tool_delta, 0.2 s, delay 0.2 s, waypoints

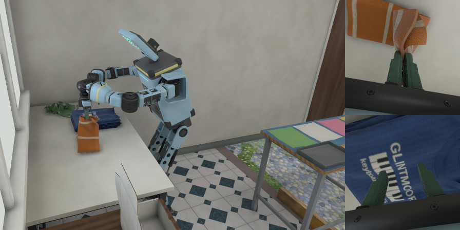R -561 825 2010, 0 100 0, 91 0 41, 50. L -497 748 1591, 0 100 -1, 39 0 -92, 5. Base. Camera 1769, 2 40 91, 100 -6 0

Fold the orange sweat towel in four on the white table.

R500500500 L500472509500500500495 B500500500
